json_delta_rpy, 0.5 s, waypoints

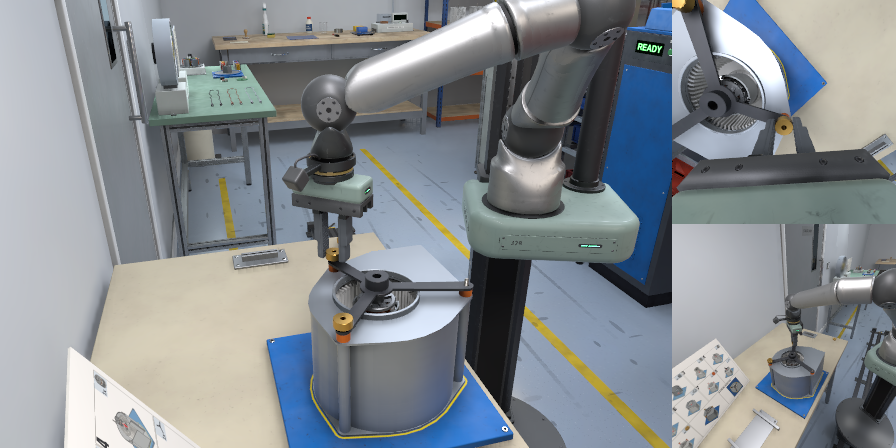R 410 -347 201, 0 0 -100, -33 -94 0, 25. Base. Camera 1137 -239 586, -90 -13 -42, -13 99 -2

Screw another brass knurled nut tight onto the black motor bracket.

{"arm": {"position": {"x": -0.1, "y": 0.1, "z": 0.1}, "rotation": {"roll": -0.4, "pitch": 0.1, "yaw": -10.9}, "grip": 0.36}}
